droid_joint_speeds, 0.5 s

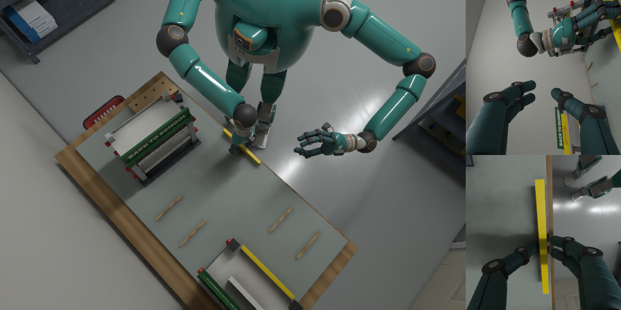R joints 109 20 -93 72 -75 74 97, 479 70 38, 0 0 -100, -89 45 0, 20, tips 0 -19 145, 12 18 146, -12 18 146. L joints 28 82 -36 101 -155 -49 -144, 483 257 197, 44 -86 24, 34 -9 -94, 24, tips 0 21 146, 12 -20 147, -12 -20 147. Torso joints 473. Base. Camera 889 156 1092, -33 -9 -94, -31 95 1

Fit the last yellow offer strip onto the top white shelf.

[-0.01, -0.01, 0.00, -0.03, 0.01, 0.01, -0.02, 0.84, 0.000, 0.000, 0.000, 0.000, 0.000, 0.000, 0.000, 0.000, 0.000, 0.00, 0.00, 0.00, 0.00, 0.00, 0.00, 0.00, 0.81, 0.000, 0.000, 0.000, 0.000, 0.000, 0.000, 0.000, 0.000, 0.000, 0.000, 0.000, 0.000, 0.000]
